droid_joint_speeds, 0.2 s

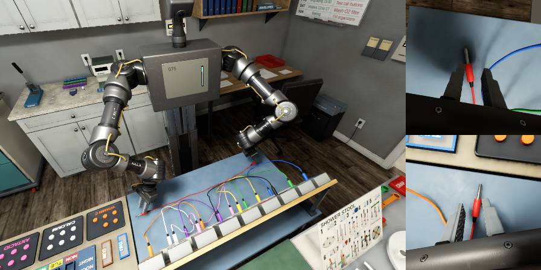R joints 67 26 -129 103 -74 -46 64, 378 -344 57, 20 -41 -89, -90 -44 0, 27. L joints 65 25 -134 109 -78 -40 96, 295 362 57, 2 46 -89, 100 -5 0, 27. Torso joints 929. Base. Camera 952 -230 944, -72 27 -64, 36 93 -1

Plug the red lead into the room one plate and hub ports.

[-0.40, -0.57, -0.17, -0.68, -0.50, -0.16, 0.63, 0.75, -0.24, -0.69, -0.38, -0.71, -0.14, 0.33, 0.39, 0.76, -0.004, 0.000, 0.000, 0.00]
